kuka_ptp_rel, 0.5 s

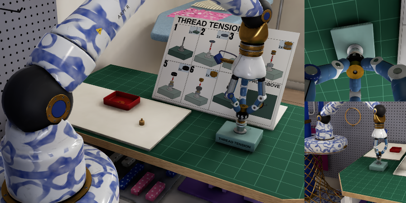R joints 9 48 -21 73 18 62 7, 590 -207 109, 0 0 -100, 78 -63 0, 20, tips 0 -18 147, 16 9 147, -16 9 147. Torso joints 444. Base. Camera -349 -438 551, 80 43 -42, 49 -87 2

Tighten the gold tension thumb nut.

PTP_REL {A1 -6.44, A2 2.62, A3 -12.02, A4 0.24, A5 10.59, A6 2.28, A7 53.29}
GRIP(5.5)
